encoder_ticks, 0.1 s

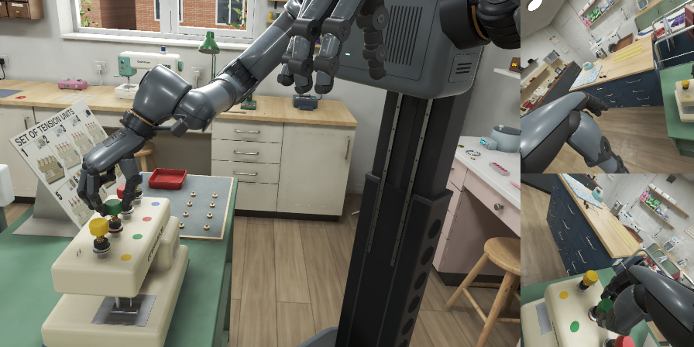R joints 35 27 -42 88 13 -74 55, 659 -124 252, 0 -1 -100, 99 -12 0, 22, tips 17 27 123, 25 65 125, 6 66 124, -13 41 60. L joints 37 67 -12 127 61 -95 48, 549 257 541, 0 0 -100, -100 0 0, 96, tips 17 13 122, 29 -106 123, 6 -107 125, -18 -107 121. Torso joints 865. Camera 857 515 597, -59 -70 -40, -78 62 6
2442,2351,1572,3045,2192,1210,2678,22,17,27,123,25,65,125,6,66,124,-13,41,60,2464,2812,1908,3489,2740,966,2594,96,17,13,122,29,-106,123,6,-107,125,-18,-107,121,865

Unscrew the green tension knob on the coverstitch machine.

2451,2445,1578,3077,2443,1363,2324,7,18,41,119,24,56,123,6,60,122,-13,42,58,2462,2813,1909,3491,2740,966,2594,96,17,13,122,29,-106,123,6,-107,125,-18,-107,121,865
